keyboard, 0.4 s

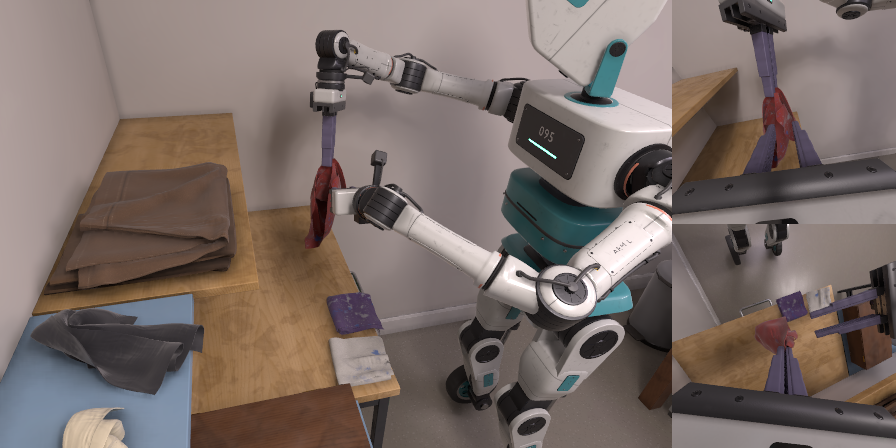R -8 448 951, -2 97 -25, -23 -25 -94, 2. L 32 485 862, -25 39 89, 97 5 25, 31. Base. Camera 1575, 1 55 83, 100 -3 0

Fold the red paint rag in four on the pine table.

R> x2 L> a16 r8 w18 k1 l1
